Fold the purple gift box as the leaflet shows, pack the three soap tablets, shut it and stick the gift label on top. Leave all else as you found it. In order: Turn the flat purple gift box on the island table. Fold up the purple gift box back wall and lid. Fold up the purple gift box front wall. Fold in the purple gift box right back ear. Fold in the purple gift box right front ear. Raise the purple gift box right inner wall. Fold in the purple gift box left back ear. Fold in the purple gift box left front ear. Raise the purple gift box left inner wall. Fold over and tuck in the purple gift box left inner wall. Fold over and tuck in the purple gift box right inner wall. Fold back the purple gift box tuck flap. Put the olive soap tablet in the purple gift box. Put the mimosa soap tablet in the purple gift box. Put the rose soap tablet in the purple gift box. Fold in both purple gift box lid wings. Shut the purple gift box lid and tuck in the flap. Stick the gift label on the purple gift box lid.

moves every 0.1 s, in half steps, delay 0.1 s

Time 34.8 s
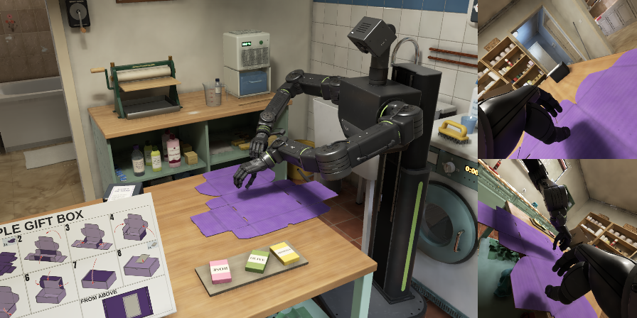C524 R517676646487588455474453416026t512520604i518559605m503559605r490559602l477561592e568620740 L499677593464593490589537525027t513481605i518441605m503441605r490441602l477439592e565625536

R489496516 L511498514498494500500e480446543
R496496506498500502500 Le491474522
hold
hold
hold
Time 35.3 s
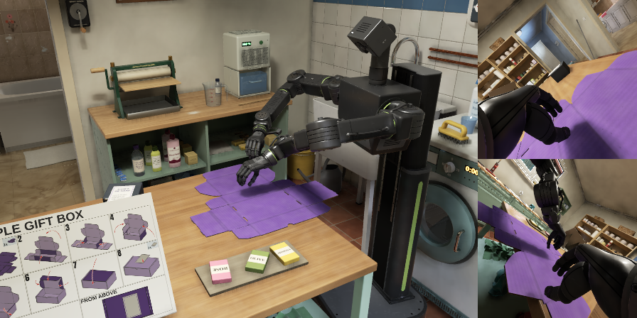C524 R514676650486587452475450417027t512519605i518559605m503559605r490559602l477561592e570620741 L501677597464592488588538528027t513481605i518441605m503441605r490441602l477439592e560612544

hold
R504520498 L504516500
R504540496 L504534500
R504560496 L504544500
R504564496 L502542498
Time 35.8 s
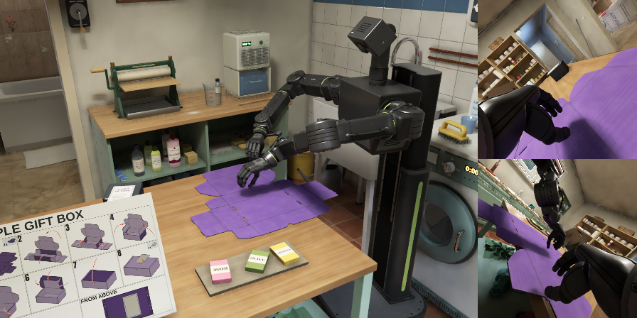C524 R514679650486586452475450417027t512519605i518559605m503559605r490559602l477561592e569621740 L501680597464593488588538528027t513481605i518441605m503441605r490441602l477439592e560613545

R508554488 L502534498
R515540477e496538492 L502528498
R521522467e494534490 L502524498e498514508
R521508461e494524492 L500528496e498514508
R515484469504500498500e494502496 L496528494e498512508
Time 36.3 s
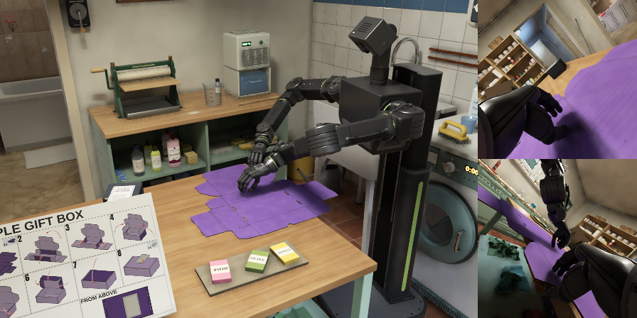C524 R517688646485586452475450417027t512519605i518559605m503559605r490559602l477561592e568628738 L502685598464593488588538528022t512476603i518441605m503441605r490441602l477439592e560617546

R507462478506498498500 Lt501507502
R505446484508496498500 Lt501511503
R503440484510494498500t502503499 Lt501516504
R505438482510494496500 Lt501518505
R507440478510494496500t503504499 Lt502520505
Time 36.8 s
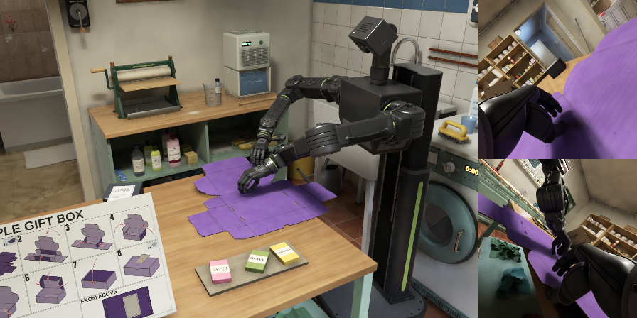C524 R519681642487589455476454415029t511517605i518559605m503559605r490559602l477561592e566626738 L502686598464593488588538528016t512470601i518441605m503441605r490441602l477439592e560618546

R509442476510496496500t503504500 Lt502523505
R511446472510496496500t502504500 Lt502525504
R511450470510496496500t502504500 Lt502526504
R511456470510496496500t502504500 Lt502528503
R509470478 Lt502530503
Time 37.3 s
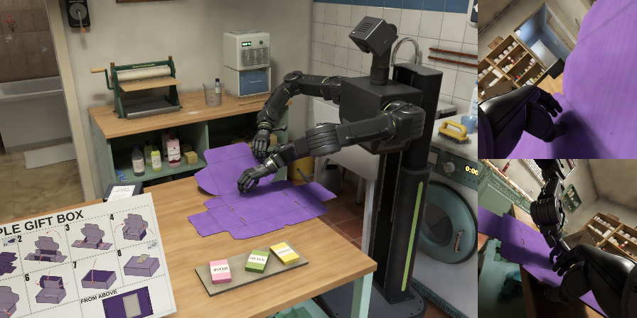C524 R521669637491592462479461411027t513519605i518559605m503559605r490559602l477561592e563620737 L501685597464592488588538528018t513471602i518441605m503441605r490441602l477439592e560617546

Lt502531503
Lt502532502
Rt500503499 L500522498t503533502
Lt503534501
Lt503535501
R496506506498502500500 Lt503535501
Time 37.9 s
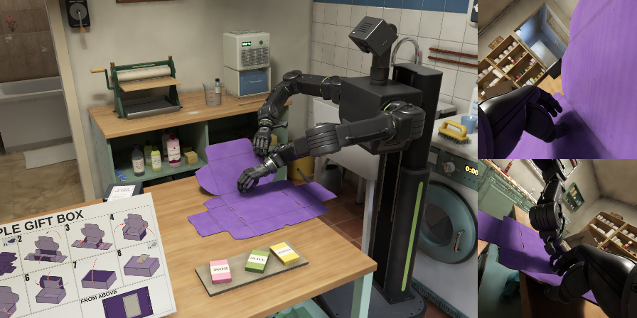C524 R522667636492593463479462410026t514520604i518559605m503559605r490559602l477561592e562619737 L501685597464592488588538528019t513473603i518441605m503441605r490441602l477439592e560617546

R489520520496502502500 Lt503536501
R481534533492504502500 L502516500t503537500
R476540543490506504500t499503500 L502504500
R474540549490506504500 L502490500t503538500
R474538553492506504500t499502500 L504478502
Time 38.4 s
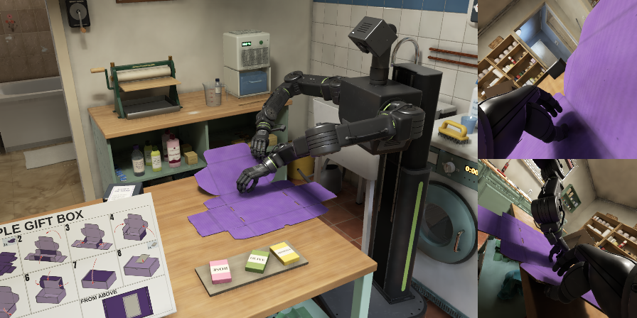C524 R519672641490591459477458412025t513521604i518559605m503559605r490559602l477561592e565620738 L501685597464593488588538528024t514477603i518441605m503441605r490441602l477439592e560617546

R478516547494504502500t499501500 L506472500
R487484532 L506466500t500522497
R495450514t499500500e510490504 L504462498t499508497e500472498
R502428498502500500500t500499500e510478506 L504456498t497482501e502466500
R506432492t500498500 L504464498t497475501e500472502
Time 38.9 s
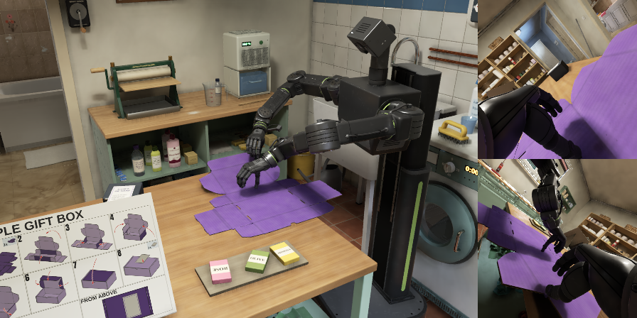C524 R515670648488589456476455414024t512522604i518559605m503559605r490559602l477561592e570620741 L501678597464593488588538528050t515504604i518441605m503441605r490441602l477439592e560612545

R506448492 L502474500t498477501e500482502
Le500492502
R502488496500498500500 Lt500494500
hold
L502498498
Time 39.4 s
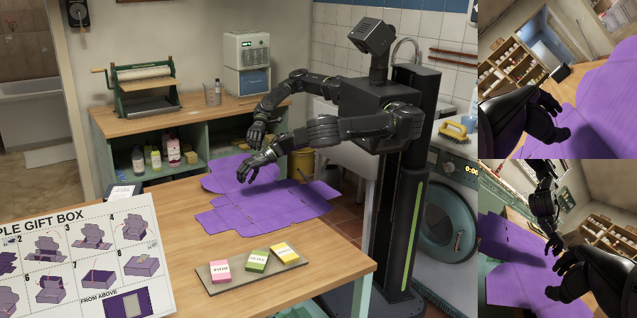C524 R516664647489590457476456414026t512520604i518559605m503559605r490559602l477561592e571618741 L501675597464593488588538528028t513481605i518441605m503441605r490441602l477439592e560610545

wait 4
L502500496
hold
hold
L502500498
hold
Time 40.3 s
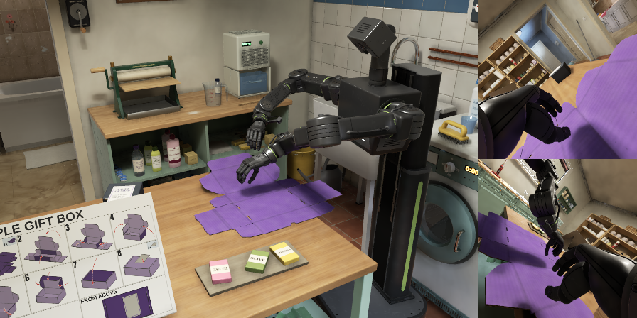C524 R516664647489590457477455414026t512520604i518559605m503559605r490559602l477561592e571618741 L501675597464593488588538528027t513481605i518441605m503441605r490441602l477439592e561610544

hold
R531506465508500498500t501494500i500506500m500506500r500506500l500506500 L484496449500508496500t500505499i500495500m500495500r500495500l500494500
R561512432514500497500t501488500i500511500m500511500r500511500l500511500 L466494399502516494500t500511499i500489500m500489500r500489500l500491500e539478417
R586516403520498495500t500484500i500516500m500516500r500516500l500515499 L451490354502522490500t500516500i500484500m500485500r500486500l500487500e558470390
R594516391522498495500t500482500i500517500m500517500r500516500l500515497 L446488336502524490500t500518500i500483500m500483500r500484500l500486498e564468394
R596516392522498495500t500482499i500516500m500518500r500516500l500513495 L446488334502524490500t500518500i500484500m500482500r500483500l500487496e566472406
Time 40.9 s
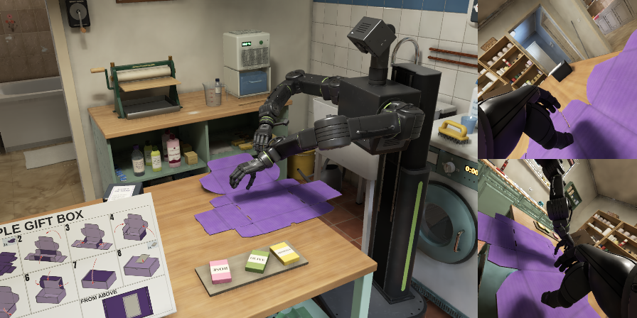C524 R526667635492593465476464410058t512504605i518575605m503575605r489576603l477577591e564620738 L494674579468594492592533520058t513496605i518425605m503425605r489426603l477424592e568606531

R596516396522500497500t500485499i500514499m500514500r500514500l500511495 L444486334502524490500t500515499i500486499m500485500r500485500l500490495
R594514395520502497500m500509500 L444488336502524490500r500490499l500492496e555492434
R592514393520502497500t500496499 L444488336502526490500l500494497e544500450
R590514395520500495500 L446490338502524490500e531508465
R584514403518500495500 L450488350502522492500e517508483
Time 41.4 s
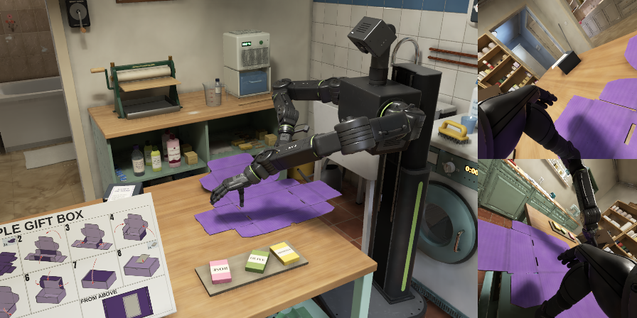C524 R543670617495598479476478405080t512490603i518589604m503590606r489589603l477588586e550626726 L484673551474597497596526505081t513510603i518411604m503411606r489410602l477413586e576603519

R565510428514500497500 L462486389502516496500e504508494
R542506458 L475488431500510500500e498512500
R523502481 L489492470e496510502
hold
R504500500
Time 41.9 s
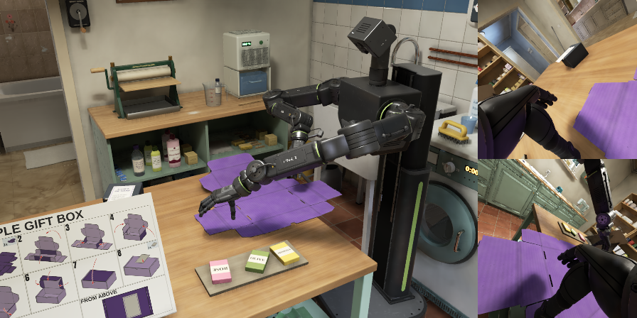C524 R553672606497599486475486404080t513489603i518589604m503590606r489589603l477588586e538633707 L478671533477597501597523497081t513511603i518411604m503411606r489410602l477412586e579605517

L502498500
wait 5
R502500502 L504498504
hold
hold
R502498502
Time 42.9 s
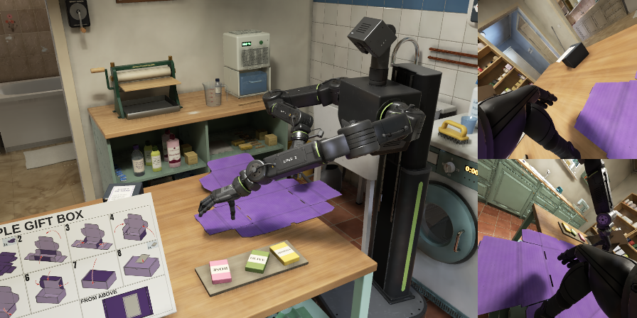C524 R553672606497599486476486404080t513489603i518589604m503590606r489589603l477588586e538633707 L478671533477597500597523497081t513511603i518411604m503411606r489410602l477412586e579605517

hold
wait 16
R502544498e506520498 L504542506500502500500e494540502
R502586496 L504580508
R502598494 L504592506
R502580494 L502574506
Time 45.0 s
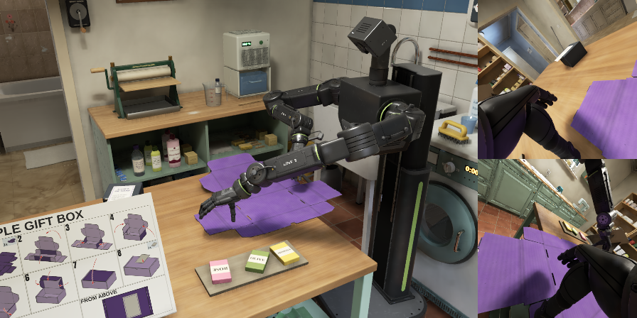C524 R553679606497599486475486404080t513489603i518589604m503590606r489589603l477588586e540638707 L478678533477597501597523496081t513511603i518411604m503410606r489410602l477412586e578612517

R502546488 L503542514
R499520486 L507518520500502498500
R478506505 L521508515500506494500
R455500530 L534510505500512492500
R434500554500504500500 L548512496498514490500t505501500e527496475
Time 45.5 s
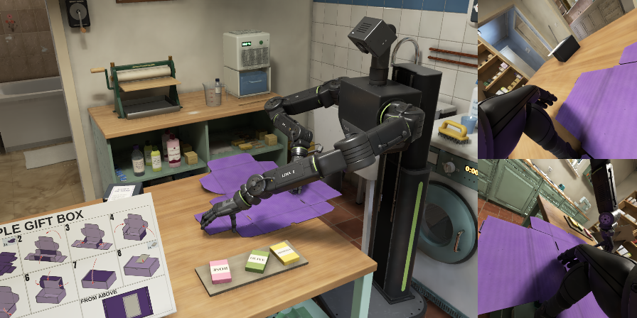C524 R552687604497599486476486404080t513489603i518589604m503590606r489589603l477588586e540642705 L479685536478598501597522495081t509509603i518411604m503410606r489410602l477412586e577615518

R424500563500506500500 L558512492498518490500t505504499
R420500561500510500500 L564512492498518490500t505506499
R416498557500512500500 L568512495500520492500t504508498
R414498553500514500500t499502501 L570510501500520496500t503508497
R410498551500516500500 L574508507500522498500t503507497e554508458
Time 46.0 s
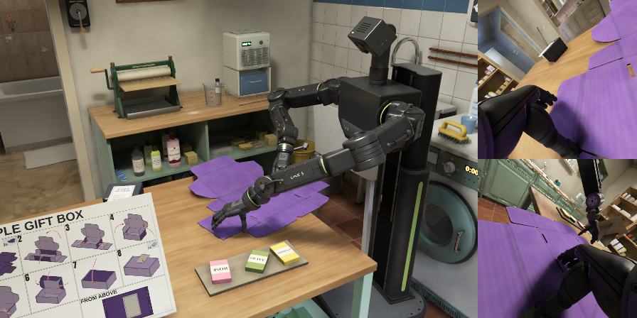C524 R538687615496599486472486405080t513488602i518589604m503590606r489589603l477588586e545634717 L489685535485599502598515484081t513507604i518411604m503410606r489410602l477412586e583612512

R410496545500518500500 L576506513500522500500t504506498
R408494541500518502500t499504501 L577504519502524500500t505504499
R407492535500518502500e498474506 L577504523502522500500
R405494532502518502500 L579504527502522500500t505501500
R407496527500518500500 L579504531500520500500
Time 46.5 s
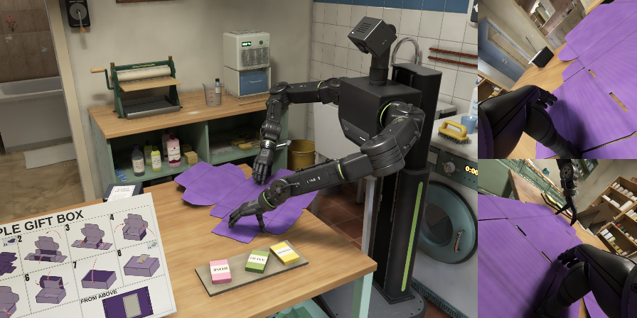C524 R520687624495599487461486409080t512489603i518589604m503590606r489589603l477588586e547628722 L503686537487599503594514469081t514514602i518411604m503410606r489410602l477412586e593613505

R407498523502518500500t501502500 L579504537500518500500t503499500
R405498518500518502500 L579504541502518500500t502498500
R403502514500518502500t494507501 L576506547502518500500
R406504508500518502500t494506501 L574506551502518500500t505498501
R410504505500518502500t494506501 L574506557502518500500t506497501e535506485
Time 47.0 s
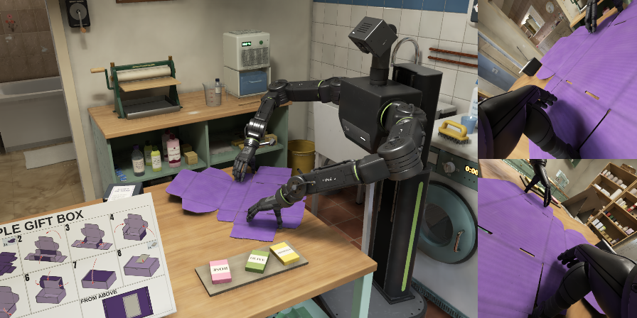C524 R499686628494599488449487415080t516489603i518589604m503590606r489589603l477588586e543626718 L519686545488599505589513457081t511513602i518411604m503410606r489410602l477412586e604613499

R412504499500518502500t494506501 L574506561502518500500
R414504497500518502500 L572506565502518500500t507496501
R414504491498520502500 L569506569502516500500t506495502
R419504485498520502500t497505501 L567506571504516500500t506495502
R429504471498520504500t497504500e470510443 L562506554504514502500
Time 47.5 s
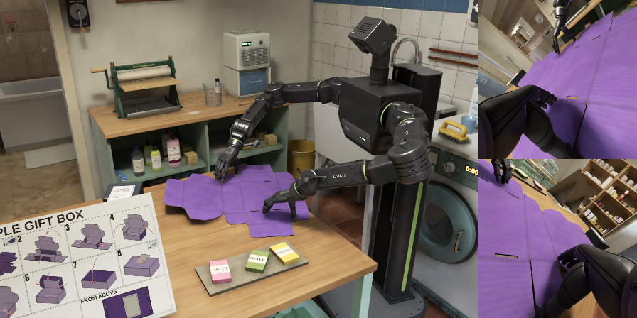C524 R482686628493599489439487422080t512491603i518589604m503590606r489589603l477588586e538627710 L532686557489599506583512446081t511511602i518411604m503410606r489410602l477412586e608615498

R444504456500520504500t498503500e470506439 L557506534504512502500t506494501
R454504442500520504500 L553506518504510502500t507494501
R458504432500518504500t501503501 L552508512504510502500t507494501
R463504429498518502500 L550508510504510500500
R467504431498516502500t505503502 L546510510502508500500t509500500
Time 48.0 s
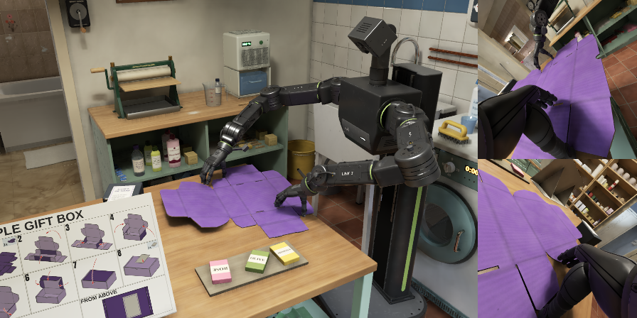C524 R472686621491599491430487430080t507491602i518589604m503590606r489589603l477588586e534627700 L542686563489599507579513440081t508505603i518411604m503410606r489410602l477412586e613616497

R480504447498512502500t507504502 L534510507t510503500
R489500468t508504501 L524506505504502502500t509502500
R493482486498506504500t509504501 L518488503504502502500
R490462496498506504500t509503501 L518468501
R488446500496506504500t508501501 L520450501504504502500
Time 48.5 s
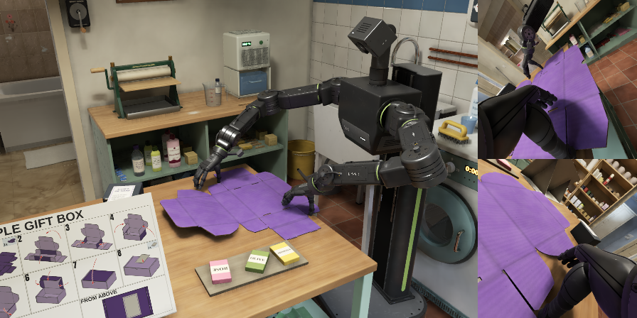C524 R467686612490599491425487435080t510492603i518589604m503590606r489589603l477588586e531629691 L548686564490599507576512436081t511506603i518411604m503410606r489410602l477412586e616616496

R488440504498506504500t503499501e498488502 L520442501t500502501e526470495
R490454504498504504500t498497500e496478500 L516454503t498503501
R494470502t496497500e496486496 L510472502t497504500
Re498488498 L504486502
Rt498499500
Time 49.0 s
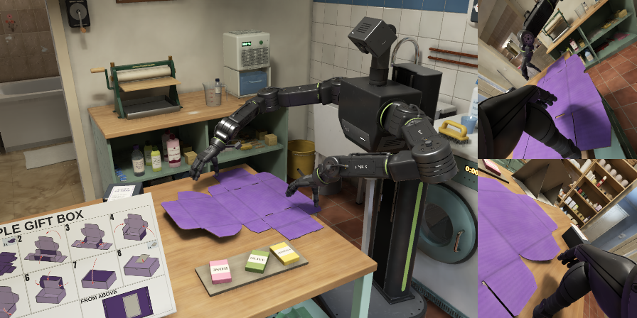C524 R464676612487599490423484438080t515491604i518589604m503590606r489589603l477588586e530625691 L551677564489599509575514435081t514510604i518411604m503410606r489410602l477412586e622612495

L502498502
hold
R502498502
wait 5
L500500500 B502497505
B507487519
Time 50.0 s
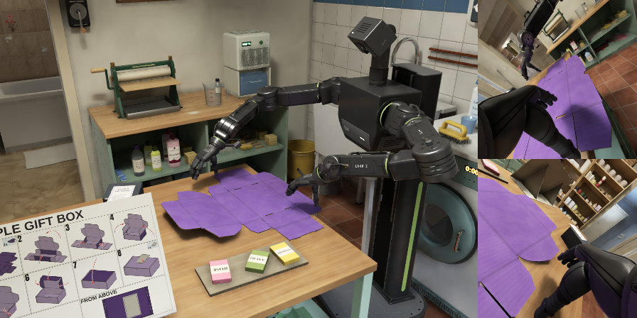C524 R464676612487599490423483438080t513490603i518589604m503590606r489589603l477588586e530625691 L551677564489599509575514435081t513511603i518411604m503410606r489410602l477412586e622611495

L500500502 B513474537
B519463552
B523458560
B523459559
B518466549
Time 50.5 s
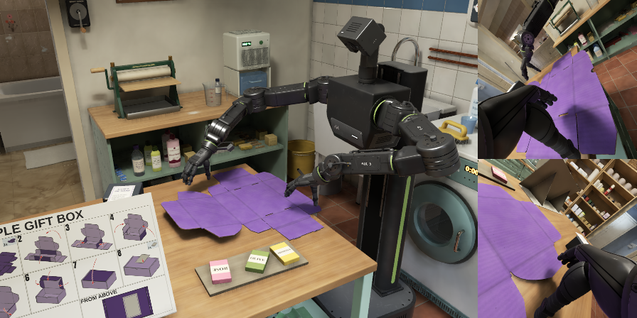C524 R455676598489599488434483427080t513490603i518589604m503590606r489589603l477588586e506625686 L548677564488599507584514448081t513511603i518411604m503410606r489410602l477412586e630611508

B511478531
hold
hold
hold
hold
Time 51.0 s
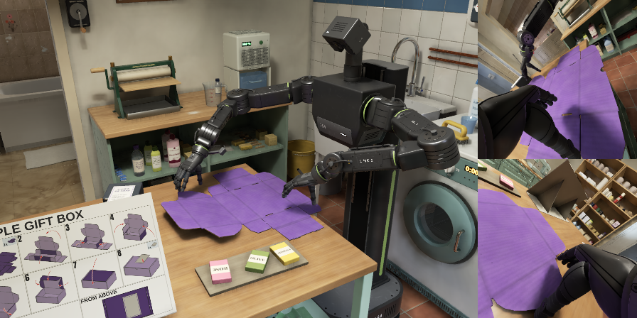C524 R452676590490599487440483422080t513490603i518589604m503590606r489589603l477588586e498624683 L547677564487599506588514454081t513511603i518411604m503410606r489410602l477412586e633612513

hold
hold
hold
hold
hold
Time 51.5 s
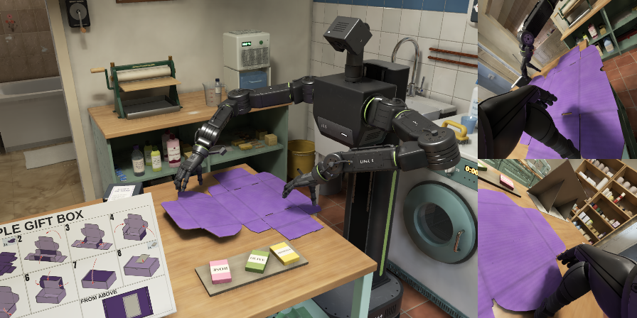C524 R452676590490599487440483422080t513490603i518589604m503590606r489589603l477588586e499625683 L547677564487599506588514454081t513511603i518411604m503410606r489410602l477412586e633612513

hold
hold
Lm500503500
Li498500500m500518497r500513502l500504502
Li496500500m500541484r500539494l502524506
Li496500500m501546465r502553470l505549493
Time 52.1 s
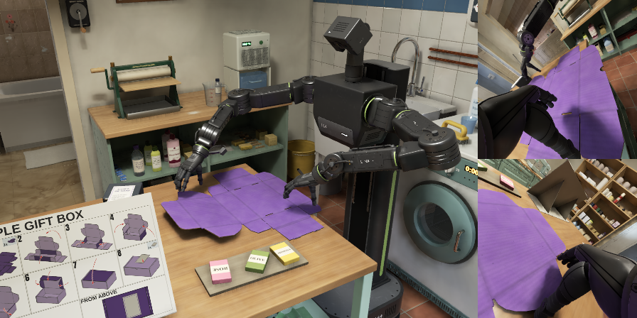C524 R452676590490599487440483422080t513490603i518589604m503590606r489589603l477588586e499625683 L548677564487599506588514454076t513511603i516411604m503432601r489427603l477420589e633612513

Li497500500m502531462r502540455l506549469
Lr502516462l504529460
Ll501506472
Lm500501497l500500491
R506498502t500503501i500496501m500498500r500499500l500499501 L498498500t500498500i500501500l500499497
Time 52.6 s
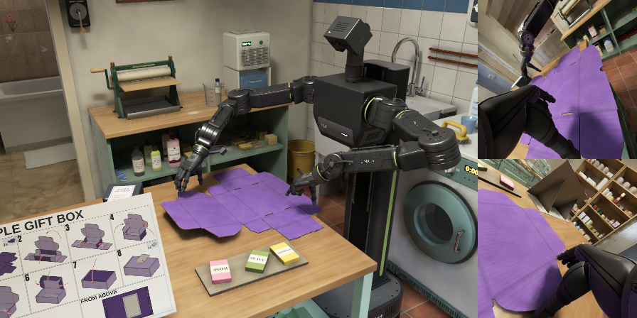C524 R452676590490599487440483422080t513490603i518589604m503590606r489589603l477588586e499625683 L548677564487599506588514454061t513511603i513411604m505463563r492466556l482468552e633612513

R540498499494498504500t500508501i500490501m500493500r500493500l500495503 L465500483500486496500t500493501i500507501m500500499
R588498495488496508500t500513501i500486501m500488500r500489499l500491504 L417502459500468490500t500490499i500511496
R628496493481494513500t500513500i500488500m500489500r500490499l500491504 L378504437501452484500t500488494i500515489
R650496492479492513500t500511500i500489500m500489500r500489500l500492503 L355504429499442484500t500487487i500512487e370486509
R656494490477492515500t500511500i500488500m500488500r500487500l500491502 L349502424499438484500t500490488i500510491
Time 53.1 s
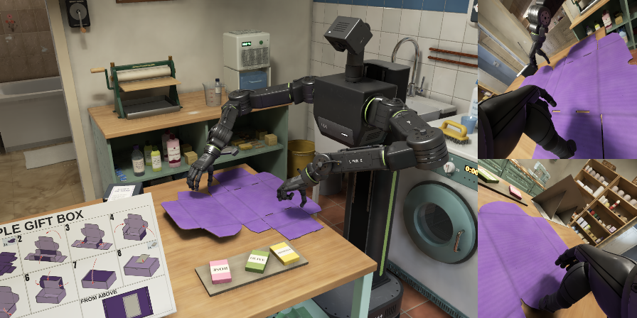C524 R468676589485597480443474422056t513505605i518572605m503576606r490576602l477577591e500629690 L533678556494600505596507473036t513495598i513429595m505463563r492466556l482467550e619610513

R660492490475492515500t500513500i500488500m500488500r500488500l500487501 L347502422499438484500t500493493i500503497
R661494488475492515500t500512500i500493500m500488500r500488500l500487500e519560515 L347502420499438484500t499497497i500503499
R660494490475492513500t500503500i500495500m500494500r500495500l500495500 L347502420499438484500t499500500
R661494488477492513500t500503500i500497500m500494500r500495500l500496500 L347502420499438484500t500494499i501508498m500500498r500500498l500500498
R660496490477492513500t500502499m500499499 L347502420499438484500t500498500i500501500m501500500r500500499l500500499e351514582
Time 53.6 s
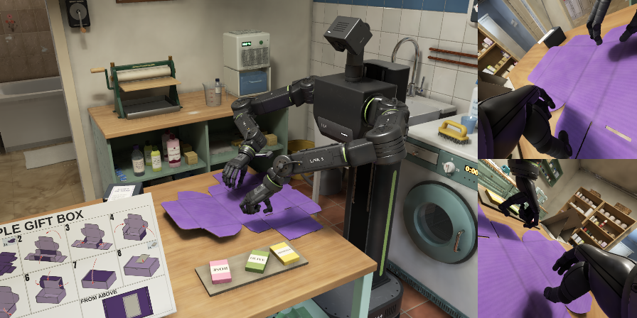C524 R495674586477591465449458424031t513517605i518560605m503562606r490562602l477564592e503638694 L506679541504600504599496509028t512489591i513435591m505463562r492466556l482467550e598609518

R654494490477492513500t501514497i500493499m500496499 L355502425499442484500
R644494491479492513500t500501500i500499500m500499500e529568467 L362500431497446486500m500500501r500500501l500500501
R614494492482494509500t500507499i500496499m500496500e525554467 L392498448496456490500
R578496495488496508500t499495501i500503500m500501500 L429498467496470494500i500499500
R544500498m500501500 L465500483498482498500
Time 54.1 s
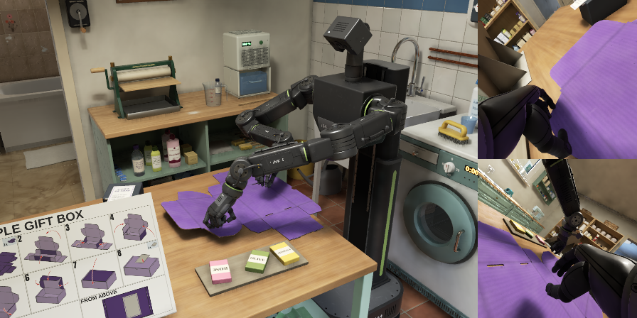C524 R522673584471583452457444429019t513525604i518555605m503557605r490559602l477561592e508651689 L479679528513599508589485544025t513487591i513435591m505463562r492466555l482467550e570615536

Lt501500500
hold
hold
hold
hold
hold
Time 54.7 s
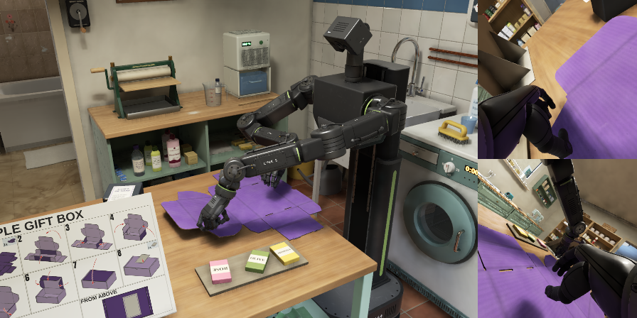C524 R526673584471582451458443430025t512520604i518558605m503559605r490559602l477561592e510654687 L476680526513599508586485548025t513487591i513435591m505463562r492466556l482467550e564618543

hold
L504496502
L506496500
hold
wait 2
R502518500 L504512506
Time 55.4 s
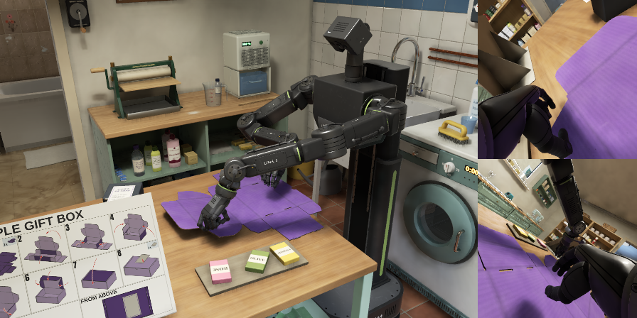C524 R526673584471582451458443430025t512520604i518558605m503559605r490559602l477561592e510654687 L476679526513599508586485548025t513487591i513435591m505463562r492466556l482467550e565617543

R502536500 L504524510
R502548500 L506532510500500498500
R502546500 L506530508
R502538500 L510522506
R504532502 L514516509
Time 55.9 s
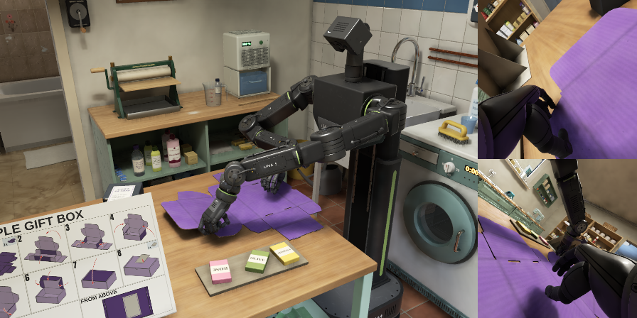C524 R526680583471582451458443430025t512520604i518558605m503559605r490559602l477561592e512657688 L477684527514599508586484548025t513487591i513435591m505463562r492466556l482467550e564619544

R502526502 L520510509
R502522502e502502502 L522504513
R502520500 L526500513
R500522500t500497501 L524498513
L520490511
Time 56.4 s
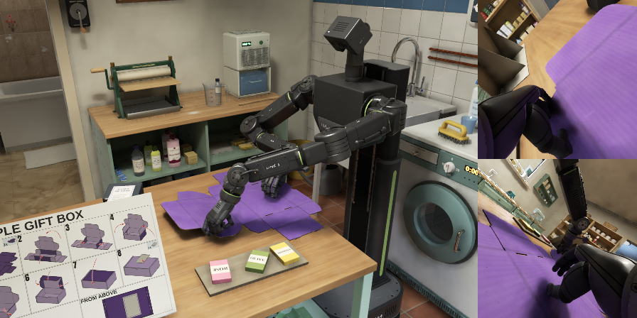C524 R526684584471582450458442430020t512526603i518558605m503559605r490559602l477561592e513659689 L480686529514599507586484549026t514487591i513432592m505463563r492466556l482467550e567619540

Rt501491502 L516480509i500503500
Rt500487503 L512472506500504500500i500505500
Rt500485503 L510466506500508500500m500501499
Rt500482504 L508464508500512500500i501507499
Rt500480504 L508464508500514500500i501508499
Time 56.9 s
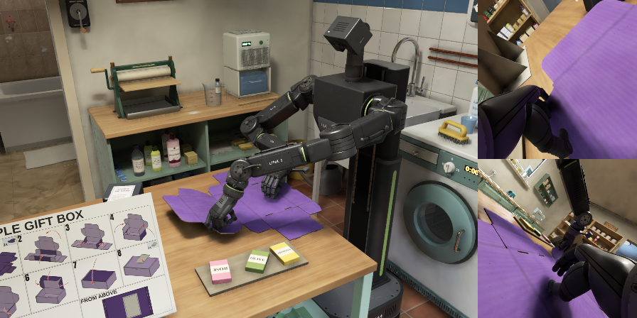C524 R526685584471582450458442430016t513529602i518558605m503559605r490559602l477561592e513659689 L482681530514599507587485547027t514487591i513431592m505464562r492466556l482467550e570615537

Rt500478504 L506474506502512500500
Rt500477503 L504484506i501508499
Rt501475503 Lm500499501
Rt501473502 L500496504500502500500i501508498
Rt501472502 L500498504m500499502
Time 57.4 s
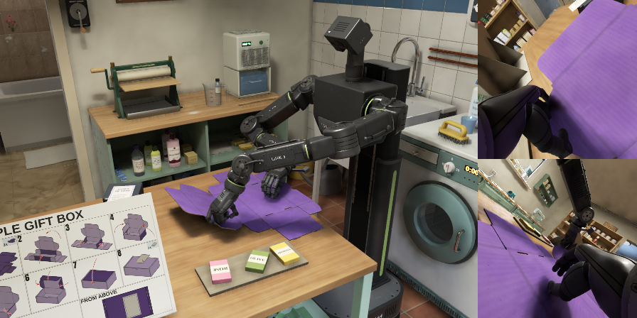C524 R526685584471582450458442430018t513528603i518558605m503559605r490559602l477561592e513659689 L483677530514599507589485542025t514487591i513433592m505465561r492466556l482467550e571613535

Rt501470502 Li501508498
Rt501469502 Li501508498
Rt501468502 L504488506500504500500e500488500
Rt501467501 L510470510500508500500i502509497m499498502
Rt501466500 L518454513500512500500
Rt501465500 L523444515500512500500
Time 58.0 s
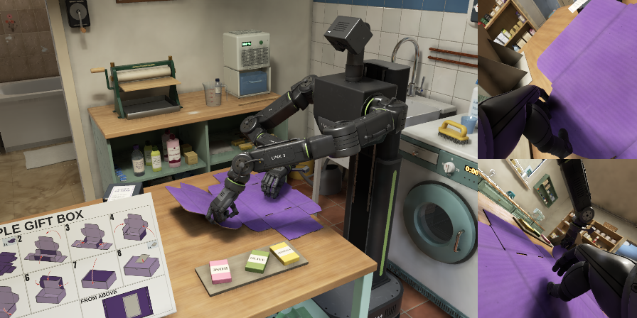C524 R526684584471582450458442430020t513526603i518558605m503559605r490559602l477561592e513658689 L483676531514599506590485541025t514487591i513433592m505465561r492466556l482467550e572612535

L529442517502514500500m500497503
Rt501465500 L533440519502512498500
L537442519502512498500i501511496
Rt502465499 L537444521502512496500
L545442524502512496500i501514495e533462481
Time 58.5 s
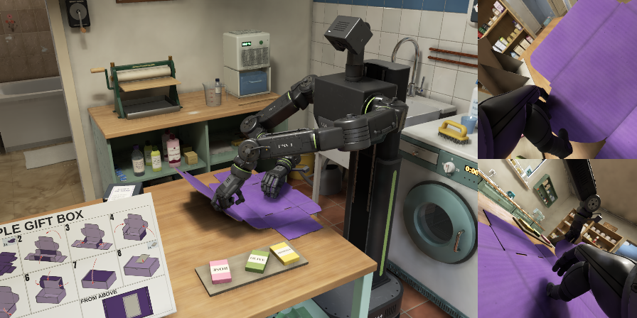C524 R526684584471582450458442430021t513525603i518558605m503559605r490559602l477561592e513658689 L489665534514599505593485534026t514487591i513431593m505465561r492466556l482467550e578605530

Rt502466500 L555436530502514494500m499496504
Rt502467500 L567434537502516494500i502516494
Rt502469500 L577434541502516492500i503518494m499495505
Rt503470500 L582438543502516492500i503520493
Rt503471501 L584444545502518490500i503522493m499494506
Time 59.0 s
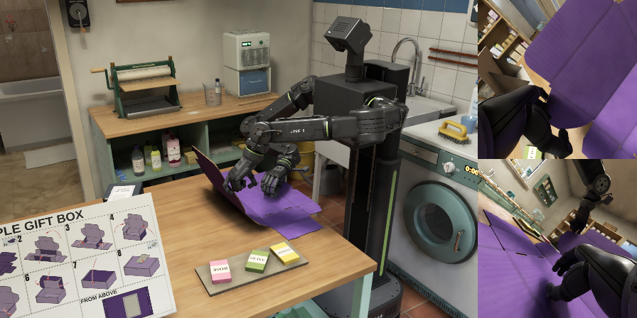C524 R526684583471582450458442430022t513524603i518558605m503559605r490559602l477561592e513659689 L499654539517598504595482526028t514487591i512427592m505465560r492466556l482467550e587597525

R502516500t503472501 L588454549502518490500i504524492m499494507e557470480
Rt503473501 L592468551502518490500i504522491m500494506e555476482
Rt503473501 L596478550502516490500i501507496m500500501e557480482
Rt503474501 L598488550502516492500i500501500m500502498e557490482
Rt503475502 L598498550502516490500i499497502e555496482
